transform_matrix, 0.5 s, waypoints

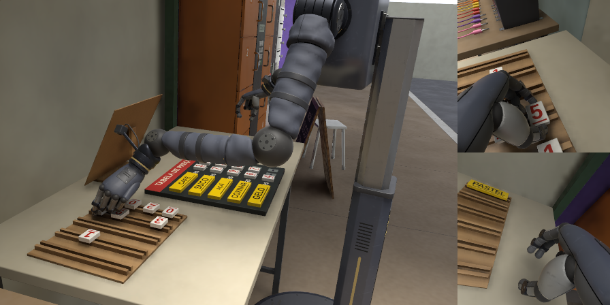R 460 -298 979, 11 21 -97, 99 -9 10, 43, tips 15 18 125, 24 75 126, 6 76 125, -10 40 66, -22 39 59. L 501 511 879, 48 6 -88, 13 -99 0, 20, tips 15 -22 124, 15 -71 125, 6 -44 72, -10 -40 64, -21 -39 58. Base. Camera -164 1169 1344, 41 -86 -32, -89 -44 6
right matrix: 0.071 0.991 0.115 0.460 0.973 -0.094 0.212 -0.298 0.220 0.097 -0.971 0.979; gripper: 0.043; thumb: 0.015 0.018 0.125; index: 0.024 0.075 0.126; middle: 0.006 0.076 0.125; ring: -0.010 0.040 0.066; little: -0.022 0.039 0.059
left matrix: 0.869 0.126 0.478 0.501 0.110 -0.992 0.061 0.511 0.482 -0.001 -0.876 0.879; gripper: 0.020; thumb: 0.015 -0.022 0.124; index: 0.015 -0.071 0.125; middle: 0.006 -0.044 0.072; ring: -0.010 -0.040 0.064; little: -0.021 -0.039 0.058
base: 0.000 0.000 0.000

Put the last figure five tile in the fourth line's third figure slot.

right little: -0.021 0.039 0.060
left matrix: 0.873 0.087 0.480 0.494 0.076 -0.996 0.043 0.495 0.482 0.000 -0.876 0.918; gripper: 0.005; thumb: 0.016 -0.033 0.122; index: 0.016 -0.059 0.123; middle: 0.006 -0.044 0.067; ring: -0.010 -0.040 0.060; little: -0.020 -0.040 0.055
